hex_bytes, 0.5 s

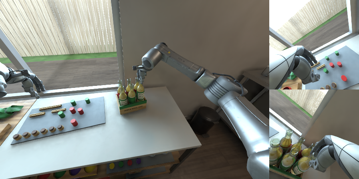R 45 422 589, 0 100 0, -21 0 98, 19, tips 16 32 134, 26 67 136, 7 68 135, -11 47 60. L -491 355 390, 0 100 0, 36 0 -93, 35, tips 14 -25 134, 26 -77 136, 7 -76 136, -11 -44 71. Base. Camera 1486, 0 65 76, 100 0 0

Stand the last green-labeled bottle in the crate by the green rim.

8057F2971800800800F517F38018008008008008008008008008008007FD8077FC800800800A84800800800800800800800800800800800800800800800
